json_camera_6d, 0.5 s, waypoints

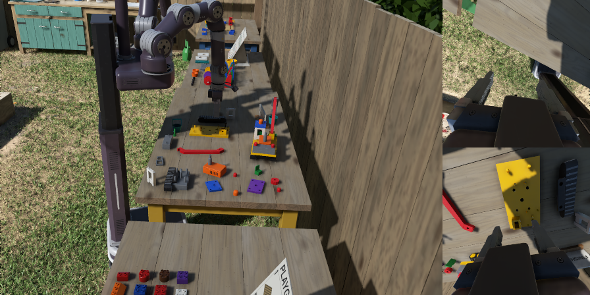R -22 -178 1972, -4 89 46, 5 -45 89, 65. L -313 -541 2332, -4 89 46, 26 45 -85, 94. Base. Camera 1677, 4 -89 -46
{"right": {"position": [-0.022, -0.178, 1.972], "rotation": [-0.998, -0.056, 0.024, 0.047, -0.453, 0.890], "gripper": 0.065}, "left": {"position": [-0.313, -0.541, 2.332], "rotation": [0.964, -0.085, 0.250, 0.261, 0.453, -0.852], "gripper": 0.094}, "base": [0.000, 0.000, 0.000]}

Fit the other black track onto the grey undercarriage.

{"right": {"position": [-0.017, -0.219, 2.115], "rotation": [-0.999, -0.024, -0.041, -0.026, -0.460, 0.887], "gripper": 0.065}, "left": {"position": [-0.313, -0.541, 2.332], "rotation": [0.964, -0.087, 0.250, 0.262, 0.453, -0.852], "gripper": 0.094}, "base": [0.000, 0.000, 0.000]}
